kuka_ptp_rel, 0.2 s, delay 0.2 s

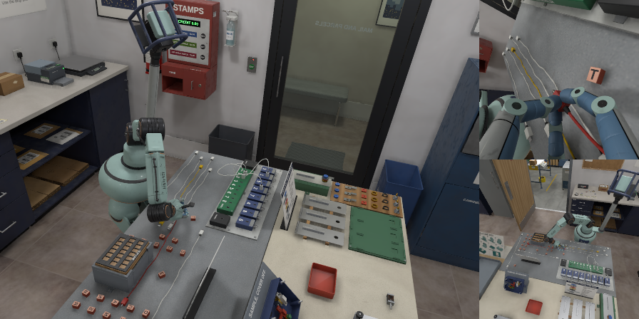R joints 52 49 84 35 94 21, 335 -256 940, 1 83 -56, 0 -56 -83, 4, tips 0 -5 142, 12 3 146, -13 2 145. Torso joints 274. Base. Camera 885 -1425 2023, -21 82 -53, 95 30 8

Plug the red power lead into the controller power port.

PTP_REL {A1 -1.14, A2 -1.75, A3 3.18, A4 0.76, A5 -1.66, A6 -0.16}
GRIP(17.6)
